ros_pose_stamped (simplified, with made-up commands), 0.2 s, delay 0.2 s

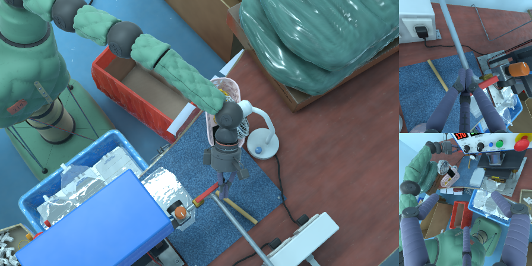R 433 -129 1247, 48 62 -61, 74 -67 -10, 102. L 852 285 984, 55 -50 -67, 5 -78 62, 2. Camera 1016 63 2283, -26 21 -94, 62 78 0
right_pose: {position: {x: 0.4331, y: -0.1290, z: 1.2472}, orientation: {x: -0.831, y: -0.342, z: -0.381, w: 0.219}}
right_gripper: {position: 0.1019}
left_pose: {position: {x: 0.8520, y: 0.2849, z: 0.9839}, orientation: {x: 0.906, y: 0.119, z: 0.264, w: 0.309}}
left_gripper: {position: 0.0019}

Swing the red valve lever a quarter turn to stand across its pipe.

right_pose: {position: {x: 0.4337, y: -0.1292, z: 1.2470}, orientation: {x: -0.830, y: -0.342, z: -0.381, w: 0.219}}
left_pose: {position: {x: 0.8372, y: 0.2854, z: 0.9816}, orientation: {x: 0.904, y: 0.131, z: 0.267, w: 0.306}}
left_gripper: {position: 0.0004}
